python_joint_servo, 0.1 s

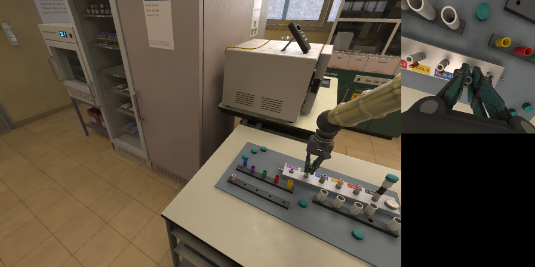R joints 134 24 6 94 -32 -43 33, 786 -385 94, 0 0 -100, 37 93 0, 11. Torso joints 655. Base. Camera 138 11 672, 82 11 -56, 13 -99 0
arm.servo_j([2.337, 0.416, 0.102, 1.647, -0.553, -0.746, 0.573])
arm.gripper.move(0.011)
torso.move(0.655)
base.move(0.000, 0.000, 0.000)

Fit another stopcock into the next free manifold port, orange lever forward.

arm.servo_j([2.332, 0.416, 0.104, 1.642, -0.552, -0.750, 0.571])
arm.gripper.move(0.000)
